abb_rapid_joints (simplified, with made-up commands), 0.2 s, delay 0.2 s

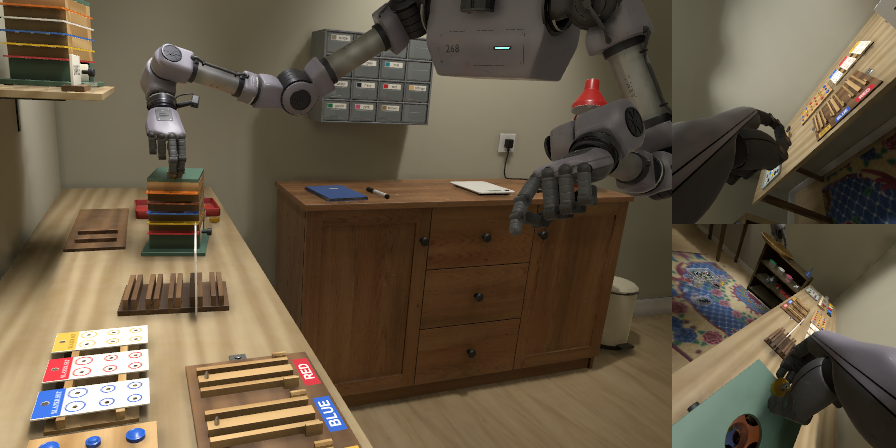R joints 41 30 61 61 -99 -79, 567 -432 191, 1 0 -100, 31 95 0, 26, tips 17 26 124, 22 66 124, 5 68 125, -12 43 56, -28 40 51. L joints -15 27 124 2 -48 3, 472 387 220, 43 30 -85, -90 25 -36, 0, tips 32 -78 94, 26 -110 121, 5 -40 64, -11 -38 59, -27 -36 54. Torso joints 614. Base. Camera 1122 654 396, -68 -69 -26, -72 69 5
T_ROB_R: MoveAbsJ [41.1,30.2,60.6,60.6,-99.4,-78.5], v10, fine, tool0;
T_ROB_R: g_MoveTo 26.1;
T_ROB_R: Set_thumb [17.1,25.7,124.2];
T_ROB_R: Set_index [22.2,66.0,124.4];
T_ROB_R: Set_middle [5.0,67.7,124.7];
T_ROB_R: Set_ring [-11.7,42.6,55.6];
T_ROB_R: Set_little [-27.7,40.0,51.1];
T_ROB_L: MoveAbsJ [-14.9,27.3,123.9,2.2,-47.7,2.5], v10, fine, tool0;
T_ROB_L: g_MoveTo 0.0;
T_ROB_L: Set_thumb [32.4,-78.2,94.0];
T_ROB_L: Set_index [26.5,-110.1,121.2];
T_ROB_L: Set_middle [5.0,-40.1,64.2];
T_ROB_L: Set_ring [-11.2,-37.7,58.9];
T_ROB_L: Set_little [-26.8,-36.0,54.4];
Set_torso [613.9];
Set_base [0.0,0.0,0.0];

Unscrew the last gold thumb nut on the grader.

T_ROB_R: MoveAbsJ [30.2,32.8,76.7,59.4,-86.8,-52.3], v400, fine, tool0;
T_ROB_R: g_MoveTo 28.7;
T_ROB_R: Set_thumb [16.2,24.2,123.2];
T_ROB_R: Set_index [22.3,65.8,124.7];
T_ROB_R: Set_middle [5.0,68.9,124.7];
T_ROB_R: Set_ring [-11.6,42.2,55.9];
T_ROB_R: Set_little [-27.4,39.6,51.2];
T_ROB_L: MoveAbsJ [-14.9,27.4,123.9,2.2,-47.6,2.6], v10, fine, tool0;
T_ROB_L: Set_thumb [32.3,-78.2,94.0];
T_ROB_L: Set_index [26.7,-109.6,121.0];
T_ROB_L: Set_middle [5.0,-39.9,65.0];
T_ROB_L: Set_ring [-10.8,-37.7,58.9];
T_ROB_L: Set_little [-26.9,-36.0,54.3];
Set_base [-0.1,-0.1,0.0];
